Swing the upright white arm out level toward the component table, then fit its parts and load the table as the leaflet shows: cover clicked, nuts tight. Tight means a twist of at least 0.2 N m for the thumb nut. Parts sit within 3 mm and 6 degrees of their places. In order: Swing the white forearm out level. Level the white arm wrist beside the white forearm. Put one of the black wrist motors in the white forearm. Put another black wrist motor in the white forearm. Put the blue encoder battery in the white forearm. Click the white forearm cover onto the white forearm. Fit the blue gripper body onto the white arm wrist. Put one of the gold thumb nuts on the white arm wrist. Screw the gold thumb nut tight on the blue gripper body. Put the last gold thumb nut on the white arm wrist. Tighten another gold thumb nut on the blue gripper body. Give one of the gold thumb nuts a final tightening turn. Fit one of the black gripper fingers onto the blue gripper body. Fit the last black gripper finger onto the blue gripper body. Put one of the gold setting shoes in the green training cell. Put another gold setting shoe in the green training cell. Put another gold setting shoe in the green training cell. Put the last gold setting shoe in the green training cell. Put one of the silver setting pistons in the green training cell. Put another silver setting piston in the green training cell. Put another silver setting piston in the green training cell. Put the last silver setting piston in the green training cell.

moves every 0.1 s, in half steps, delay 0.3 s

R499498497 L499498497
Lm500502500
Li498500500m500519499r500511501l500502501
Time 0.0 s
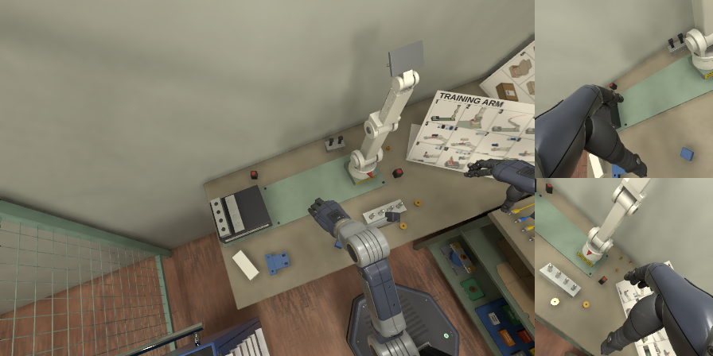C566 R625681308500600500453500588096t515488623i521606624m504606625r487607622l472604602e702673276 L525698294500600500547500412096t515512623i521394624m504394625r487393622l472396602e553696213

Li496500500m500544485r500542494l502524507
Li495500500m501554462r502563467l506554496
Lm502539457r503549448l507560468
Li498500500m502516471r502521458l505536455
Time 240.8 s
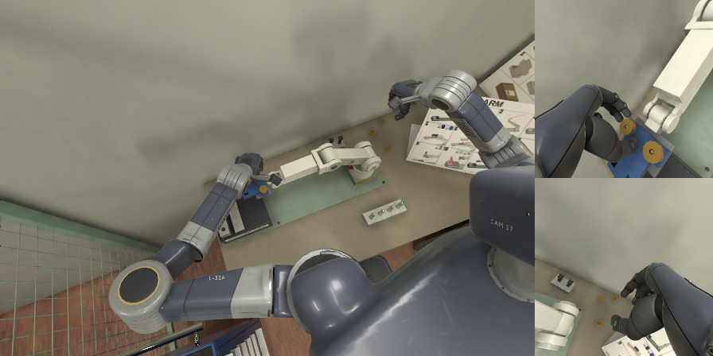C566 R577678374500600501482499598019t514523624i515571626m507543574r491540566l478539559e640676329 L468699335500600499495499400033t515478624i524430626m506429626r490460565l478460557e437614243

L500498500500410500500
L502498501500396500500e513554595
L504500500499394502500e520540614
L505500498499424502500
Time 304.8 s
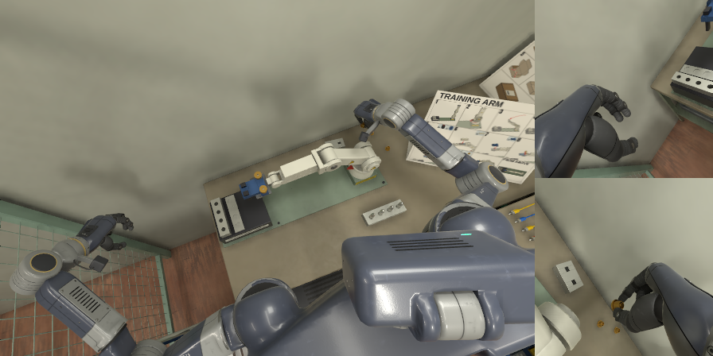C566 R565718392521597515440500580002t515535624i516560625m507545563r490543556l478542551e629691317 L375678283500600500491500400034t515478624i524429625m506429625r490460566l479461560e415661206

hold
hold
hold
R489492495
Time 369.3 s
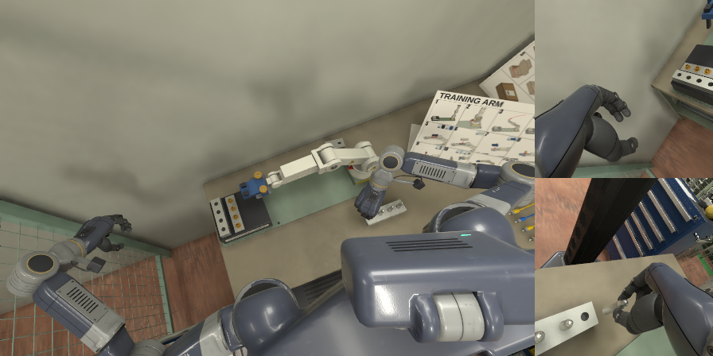C566 R559737311500600500451500413003t515534624i516558625m507545563r490542556l478541551e641678310 L373678282500600500491500400034t515478624i524429625m506429625r490460566l479461560e415660206

R406452485500524500500e433496562
R406454485499526502500e428492558
R405456487501528503500e426486555
R405458488501530503500e421480550
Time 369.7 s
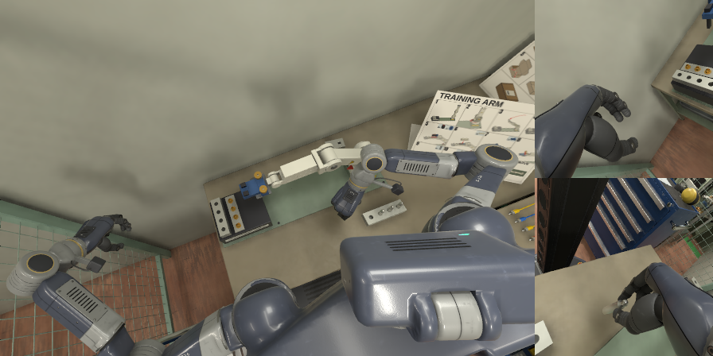C566 R538726308501600499437500422003t515534624i516558625m507545563r490543556l478541551e630678324 L373678282500600500491500400034t515478624i524429625m506429625r490460566l479461560e415660206

R404460490501532503500e416476546
R404462490503534503500e412472540
R402462489504534502500e403468536
R401464491504534502500e402466529
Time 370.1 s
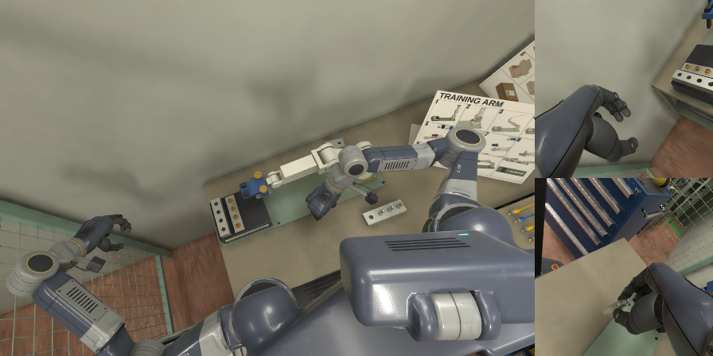C566 R517717305501600499422500437003t515534624i516558625m507545563r490543556l478541551e613675336 L373678282500600500491500400034t515478624i524429625m506429625r490460566l479461560e415660206

R401466496503534503500e400462519
R402472500501532503500e404468510
R398478508501528503500e403474501
R398486514502526501500e407480494
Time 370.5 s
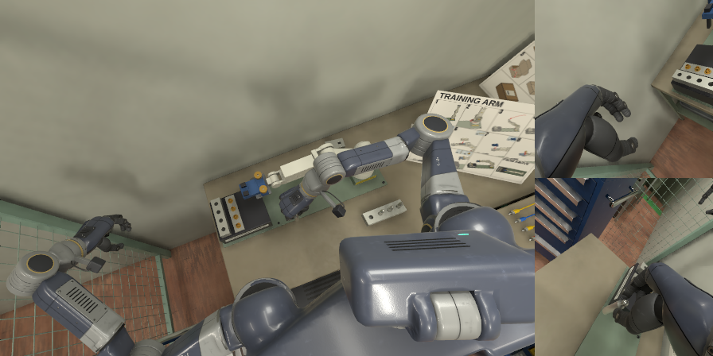C566 R495709303500600501409501458003t515534624i516558625m507545563r490543556l478541551e592668344 L373678282500600500491500400034t515478624i524429625m506429625r490460566l479461560e415660206

R398490518502526501500e410484486
R397490520502526501500e410480480
R397492520502524501500e409482473
R398498523501524503500e418494468
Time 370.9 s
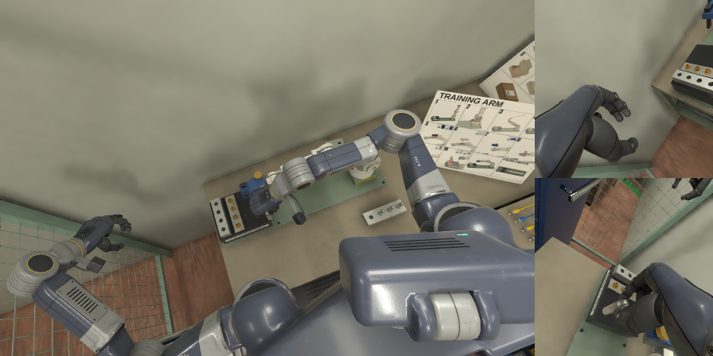C566 R469704304500600501402501480003t515534624i516558625m507545563r490543556l478541551e565661344 L373678282500600500491500400034t515478624i524429625m506429625r490460566l479461560e415660206

R402506529501524503500e420496463
R411522537502522501500
R421538546502518501500
R425550552501518503500
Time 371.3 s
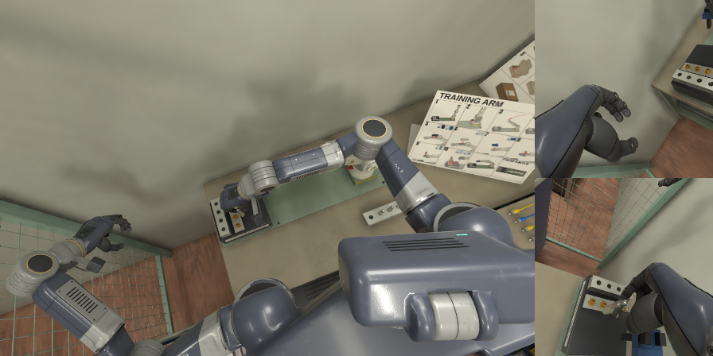C566 R449704308500600500400500496003t515534624i516558625m507545563r490543556l478541551e550659339 L373678282500600500491500400034t515478624i524429625m506429625r490460566l479461560e415660206

R426556555502518501500
R433556552502514501500
R448556543502512501500
R468548532502510501500
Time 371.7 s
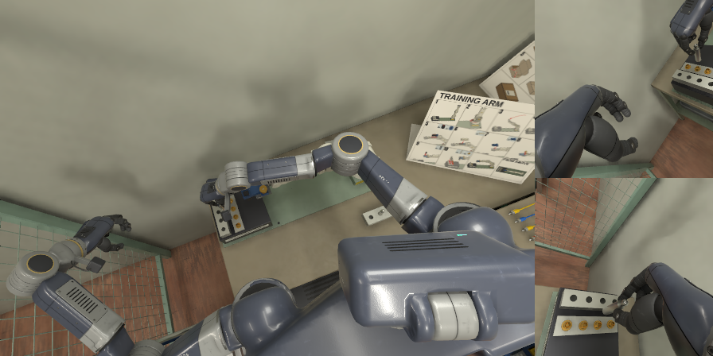C566 R430712316500600499400500509003t515534624i516558625m507545563r490543556l478541551e536661330 L373678282500600500491500400034t515478624i524429625m506429625r490460566l479461560e415660206

R489534519t502510497
R501520512
hold
hold
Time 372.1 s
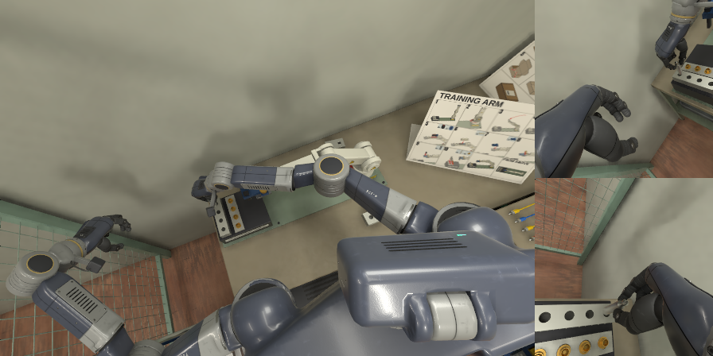C566 R419723324501600499401501517003t515534624i516558625m507545563r490543556l478541551e524666317 L373678282500600500491500400034t515478624i524429625m506429625r490460566l479461560e415660206

R504500500502500501500
hold
hold
hold
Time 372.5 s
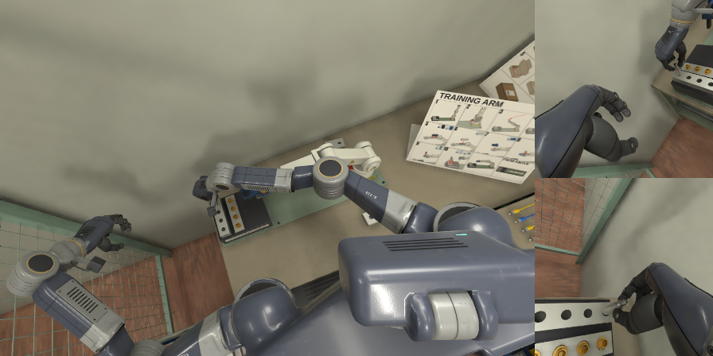C566 R419725325500600500402500517003t516534624i516558625m507545563r490543556l478541551e524668316 L373678282500600500491500400034t515478624i524429625m506429625r490460566l479461560e415660206

R504496500
R507494499
hold
hold
hold
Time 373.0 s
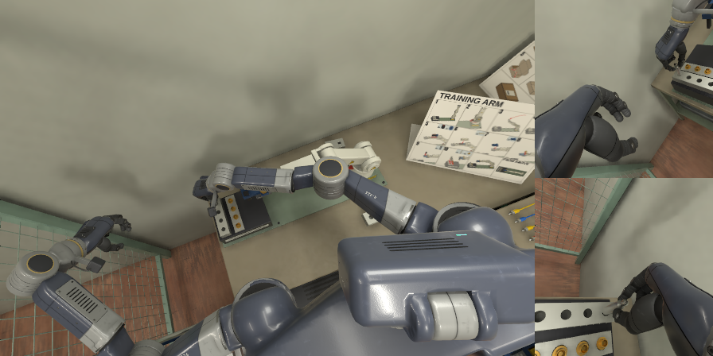C566 R420725325500600500402500517003t516534624i516558625m507545563r490543556l478541551e524668316 L373678282500600500491500400034t515478624i524429625m506429625r490460566l479461560e415660206

hold
R504500500498500504500
R505502502499500506500
R505504504
R504506502
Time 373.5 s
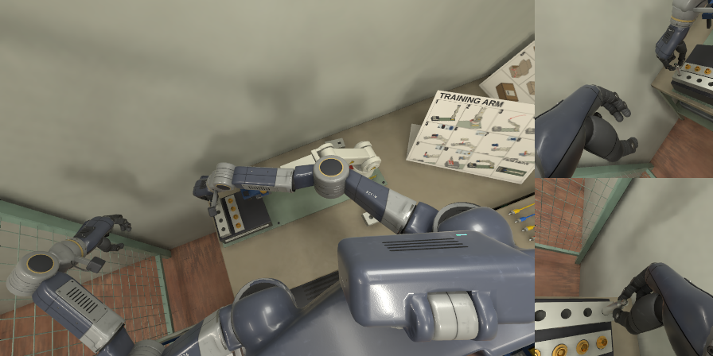C566 R420725325500600500402500517003t516534624i516558625m507545563r490543556l478541551e524668316 L373678282500600500491500400034t515478624i524429625m506429625r490460566l479461560e415660206

R503510497
R503510497
R503508497e496498494
R503508497
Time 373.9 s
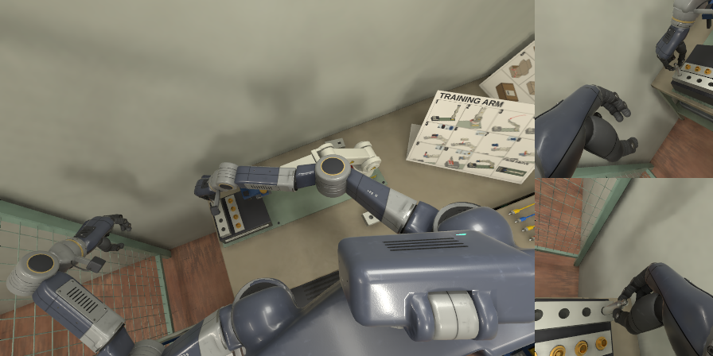C566 R420727326498600500402498517003t516534624i516558625m507545563r490543556l478541551e525669317 L373678282500600500491500400034t515478624i524429625m506429625r490460566l479461560e415660206

R503508499
R503510497
R503508497
R503508497
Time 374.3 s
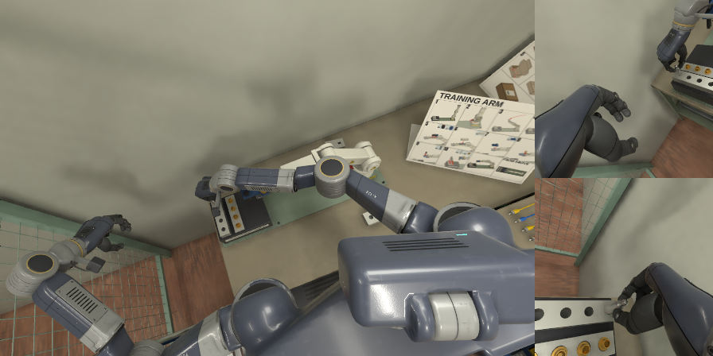C566 R420730326498600500402498517003t516534624i516558625m507545563r490543556l478541551e525670317 L373678282500600500491500400034t515478624i524429625m506429625r490460566l479461560e415660206

R505508498
R505508498
R504508500
R503506499
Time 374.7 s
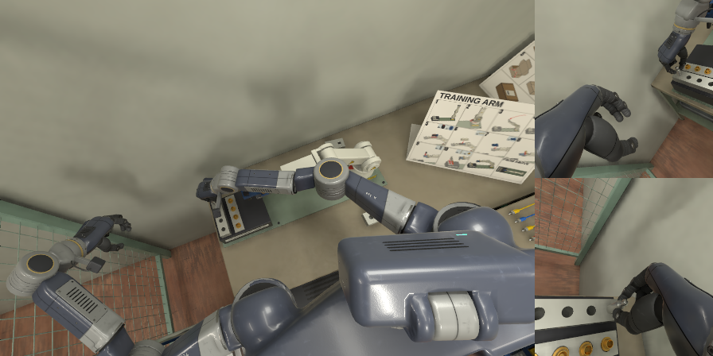C566 R420732325498600500402498517003t516534624i516558625m507545563r490543556l478541551e525671316 L373678282500600500491500400034t515478624i524429625m506429625r490460566l479461560e415660206

R503502497
hold
hold
Rt501508498i501492498
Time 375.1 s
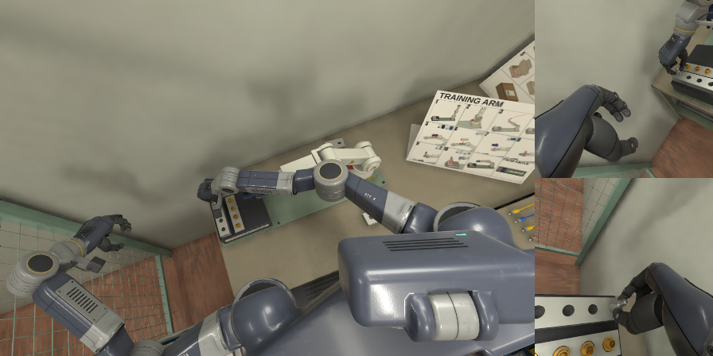C566 R420734325498600500402498517003t516534624i516558625m507545563r490543556l478541551e524672315 L373678282500600500491500400034t515478624i524429625m506429625r490460566l479461560e415660206

Rt500503499i500497499
Rt500499500i500501500
Rt500498500i500502500
Rt500497500i500503500
Rt501496500i500504500
Rt500497500i499504500m500500502r500499501l500499501
